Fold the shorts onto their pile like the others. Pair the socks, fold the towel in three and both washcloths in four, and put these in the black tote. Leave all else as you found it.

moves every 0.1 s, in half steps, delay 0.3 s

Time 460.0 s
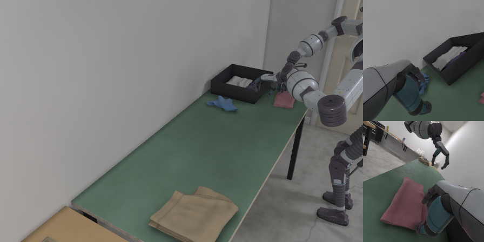C531 R682759779484597479440474424061t521518653i530598654m506598654e797666854 L624728709481596518570526434060t521482653i530402655m505402655e665682566

R500504500
R500504500
hold
hold
R500502500
hold
hold
R500502500
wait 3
R500504500
hold
Rt500499501
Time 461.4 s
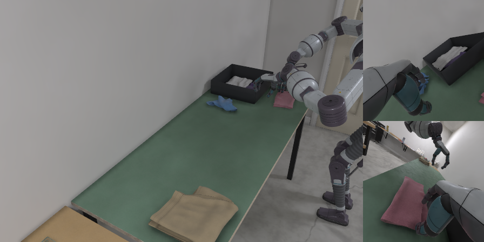C531 R682760779484597480440474424060t521518653i530598654m506598654e797666854 L624728708481596518570526434060t521482653i530402655m505402655e665682566

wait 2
R498502501
R494504502
R492504503t500498500
R489504502
R488504503t498498499
R486502504
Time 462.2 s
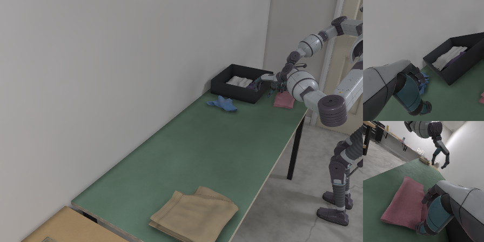C531 R682760779485597480440475424060t523518654i530598654m506598654e797666854 L624728708481596518570526434060t521482653i530402655m505402655e665682566

R484502505
R484502505
R488502503t498499500
R489502502
R491502501
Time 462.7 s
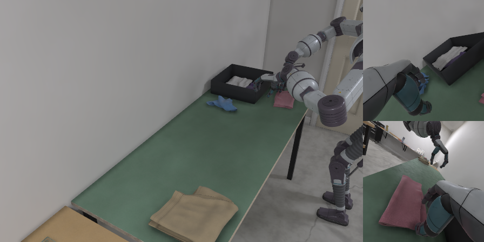C531 R679760781484597480440474424061t522517653i530598654m506598654e795667854 L624728708481596518570526434060t521482653i530402655m505402655e665682566

R494502502
R497502502t499500500
hold
hold
hold
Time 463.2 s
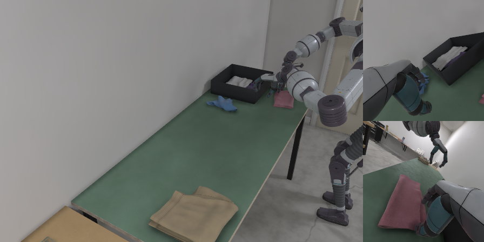C531 R677760781484597480440474424061t521517653i530598654m506598654e793667853 L624728708481596518570526434060t521482653i530402655m505402655e665682566

R500498500 L505504508497502499500t500495500i500504500m500504500
R500494500 L514508517496504498500t500493500i500506500m500505500
R498486501t499500501e498488501 L524516530495508496500m500505500
R497482499 L531520537495510496500t500495500i500506500m500505500
R499482498t501501500 L537524542494512494500t500496500i500506500m500505500
R501490497 L544526545494512494500i500506500m500505500
